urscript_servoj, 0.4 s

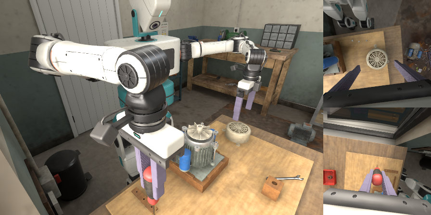R joints 118 33 -118 59 -64 92 101, 580 -302 260, 0 0 -100, -99 -17 0, 28. L joints 100 63 -96 112 95 -91 58, 420 296 155, 0 -1 -100, -17 98 0, 128. Torso joints 388. Base. Camera 806 -425 597, -72 49 -49, 57 82 -2
servoj([2.0527, 0.5685, -2.0596, 1.0287, -1.1186, 1.6038, 1.7656]) # right
rq_move(198) # right
servoj([1.7412, 1.1017, -1.6760, 1.9489, 1.6640, -1.5830, 1.0175]) # left
rq_move(0) # left
set_torso([0.388])
set_base([0.000, 0.000, 0.0000])

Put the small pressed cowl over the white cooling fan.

servoj([2.0524, 0.5701, -2.0600, 1.0326, -1.1193, 1.6017, 1.7672]) # right
rq_move(254) # right
servoj([1.6379, 1.0954, -1.7725, 1.9549, 1.5458, -1.4262, 1.0319]) # left
set_torso([0.389])
set_base([0.000, 0.000, -0.0004])
